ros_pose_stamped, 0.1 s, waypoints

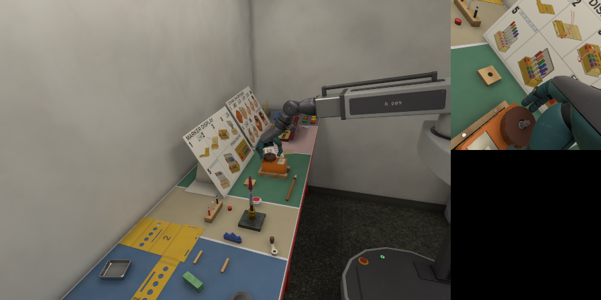R 669 -95 893, -6 -3 -100, 97 23 -6, 63, tips 15 9 122, 24 87 123, 6 86 123, -9 31 78, -18 32 70. Base. Camera 506 902 1413, 32 -84 -43, -95 -31 -9
pose: {position: {x: 0.6692, y: -0.0947, z: 0.8928}, orientation: {x: -0.621, y: -0.783, z: 0.030, w: 0.014}}
gripper: {position: 0.0630}
thumb: {thumb_x: 0.0149, thumb_y: 0.0086, thumb_z: 0.1220}
index: {index_x: 0.0241, index_y: 0.0868, index_z: 0.1228}
middle: {middle_x: 0.0064, middle_y: 0.0864, middle_z: 0.1230}
ring: {ring_x: -0.0088, ring_y: 0.0314, ring_z: 0.0783}
little: {little_x: -0.0181, little_y: 0.0322, little_z: 0.0699}
base: {forward: 0.0000, left: 0.0000, turn_left: 0.000}

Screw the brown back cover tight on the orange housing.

pose: {position: {x: 0.6701, y: -0.0954, z: 0.8931}, orientation: {x: -0.503, y: -0.864, z: 0.022, w: 0.011}}
gripper: {position: 0.0640}
thumb: {thumb_x: 0.0152, thumb_y: 0.0072, thumb_z: 0.1214}
index: {index_x: 0.0241, index_y: 0.0869, index_z: 0.1227}
middle: {middle_x: 0.0064, middle_y: 0.0866, middle_z: 0.1230}
ring: {ring_x: -0.0092, ring_y: 0.0315, ring_z: 0.0775}
little: {little_x: -0.0178, little_y: 0.0325, little_z: 0.0707}
base: {forward: 0.0000, left: 0.0004, turn_left: 0.000}
